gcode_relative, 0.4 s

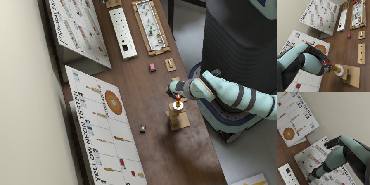R 518 -180 1167, 0 0 -100, 100 0 0, 81, tips 13 -10 103, 18 89 104, 3 90 105. L 524 175 995, 0 0 -100, -50 87 0, 7, tips 18 -30 104, 19 -48 105, 4 -50 104. Base. Camera 922 689 2380, -19 -39 -90, -82 56 -7

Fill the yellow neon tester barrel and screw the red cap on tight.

T2 G91 G1 X0.0 Y-0.2 Z0.1 A-0.1 B-0.2 C-39.7 S0.0
T2 M100 (thumb) -3.6 6.6 3.1
T2 M100 (index) 1.0 -2.3 1.0
T2 M100 (middle) 0.2 -2.2 1.2
